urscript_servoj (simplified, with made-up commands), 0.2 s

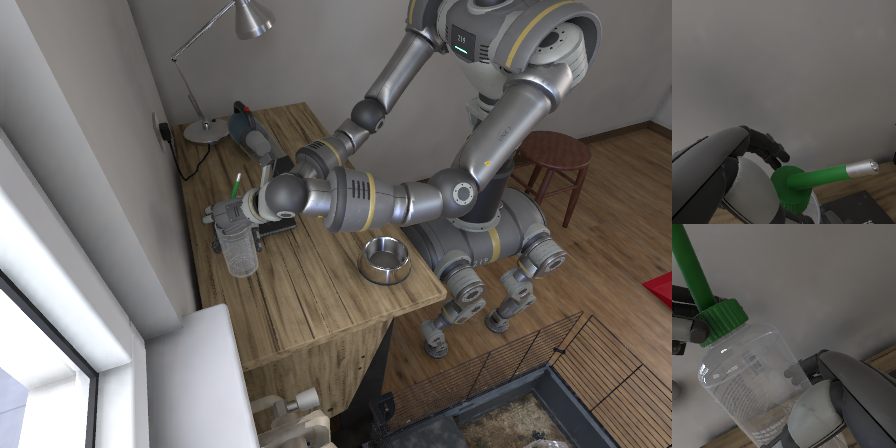R joints 59 -9 -29 42 -162 6 -106, 809 111 824, 40 86 -31, 91 -42 0, 81, tips 13 -10 103, 18 89 104, 3 90 105, -11 90 102, -24 88 86. L joints 71 21 -31 61 67 -54 24, 808 109 927, 0 -71 -70, -100 0 0, 56, tips 13 -5 105, 20 -74 105, 5 -73 105, -9 -34 56, -18 -33 50. Torso joints 198. Camera 819 747 1453, -27 -68 -69, -93 37 -1
right: servoj([1.0323, -0.1559, -0.5081, 0.7262, -2.8346, 0.1023, -1.8515])
right: rq_move(0)
right: set_thumb([0.013, -0.010, 0.103])
right: set_index([0.018, 0.089, 0.104])
right: set_middle([0.003, 0.090, 0.105])
right: set_ring([-0.011, 0.090, 0.102])
right: set_little([-0.024, 0.088, 0.086])
left: servoj([1.2380, 0.3693, -0.5382, 1.0604, 1.1756, -0.9443, 0.4115])
left: rq_move(79)
left: set_thumb([0.013, -0.005, 0.105])
left: set_index([0.020, -0.074, 0.105])
left: set_middle([0.005, -0.073, 0.105])
left: set_ring([-0.009, -0.034, 0.056])
left: set_little([-0.018, -0.033, 0.050])
set_torso([0.198])

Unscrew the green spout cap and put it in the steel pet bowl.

right: servoj([1.0336, -0.1556, -0.5083, 0.7264, -2.8367, 0.1041, -1.8481])
left: servoj([1.2379, 0.3692, -0.5382, 1.0588, 1.1761, -0.9441, 0.4102])
left: rq_move(78)
left: set_thumb([0.013, -0.004, 0.104])
left: set_index([0.020, -0.074, 0.106])
left: set_middle([0.005, -0.074, 0.105])
